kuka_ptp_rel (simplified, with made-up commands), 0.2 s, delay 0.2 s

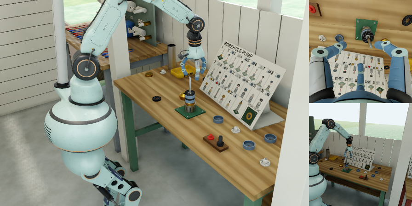R joints 18 22 99 3 51 -84, 466 -148 229, 1 0 -100, 43 90 0, 77, tips 0 -46 147, 40 23 147, -40 23 147. Torso joints 274. Base. Camera -421 -1302 880, 43 76 -49, 86 -52 -6

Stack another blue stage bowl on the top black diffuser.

PTP_REL {A1 2.02, A2 5.50, A3 -3.41, A4 0.46, A5 -1.97, A6 -2.41}
GRIP(77.4)
